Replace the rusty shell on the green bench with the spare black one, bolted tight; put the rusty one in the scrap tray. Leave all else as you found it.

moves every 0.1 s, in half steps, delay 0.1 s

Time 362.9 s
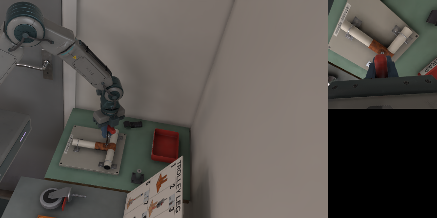C540 R491733474501600500571500570017e429616453

R499502494502378500500
R501502494500380500500
R501502494500380500500
R501502496500378500500
R503502496500378500500
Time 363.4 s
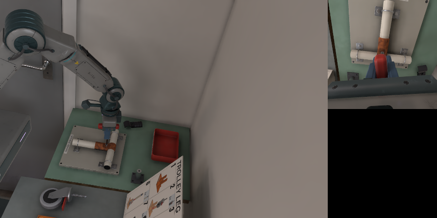C540 R490733473500600500474499596017e431616444

R503502496500378500500
R505502497502380498500
R505502497502380498500
R504502499502378500500
R504502501500378500500
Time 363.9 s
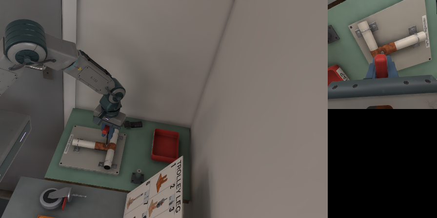C540 R491733472500600500403500523017e435619435

R504502501502378498500
R504502501502380498500
R504502503502380500500
R504502503502378500500
R502502502502378500500
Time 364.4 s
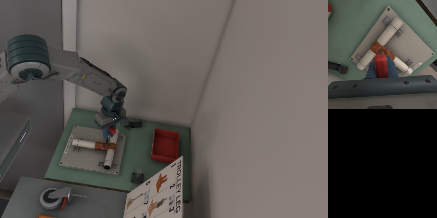C540 R492733472500600499433499426017e439623425

R501502504502378498500
R499502504502380498500
R499502504502388500500e520536455
R500502502502426500500
hold
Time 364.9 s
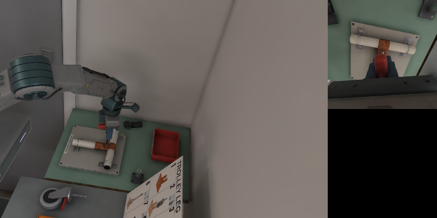C540 R493733473500600499531499405017e444630415

hold
R500502500500500500500
R500500500
R500494498500508500500
R500488498500524500500
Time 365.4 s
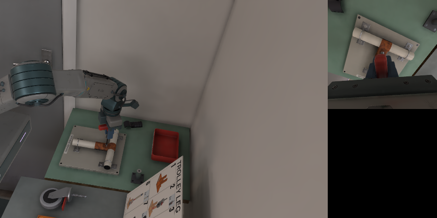C540 R493733473500600500543500410017e444632413

R501488496500562500500
R501494496498600500500
R499498496498620502500
R498498498498622502500
R498500498498622500500
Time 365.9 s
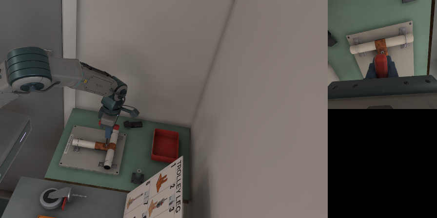C540 R492732472500600500471500404017e441626419

R498500498498622500500
R496500497500624500500
R496498497500624500500
R494498499498624502500
R496500501498622502500
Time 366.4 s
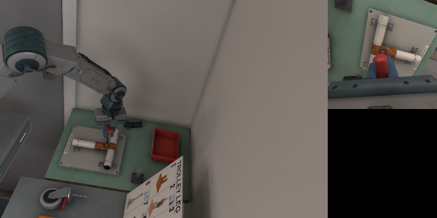C540 R492732472500600500402500482017e435620430

R496500501498624500500e488488532
R496500501500624500500
R496500501500624500500
R497500504500622500500
R497498504498622500500
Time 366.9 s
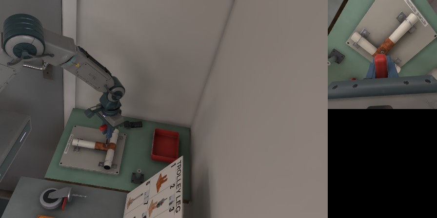C540 R491732472500600500439500579017e432617439

R497498504498624502500
R499500504500624502500
R501500504500624500500
R502500502498624500500
R502498502498624500500
